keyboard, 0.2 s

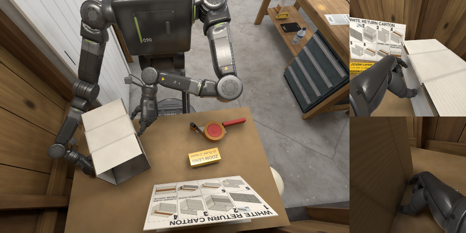R -394 857 178, 59 75 30, 45 0 -89, 49, tips 15 3 124, 14 91 126, 6 44 74, -10 40 66, -22 39 59. L -199 653 294, -60 74 -30, -43 1 90, 49, tips 15 -3 124, 15 -91 125, 6 -44 74, -10 -40 66, -22 -39 60. Base. Camera 874, -4 89 45, 100 4 0

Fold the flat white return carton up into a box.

R> d9 r2 w7 i1 l2 x1 L> d2 f10 s3 i6 q1 j4 x1
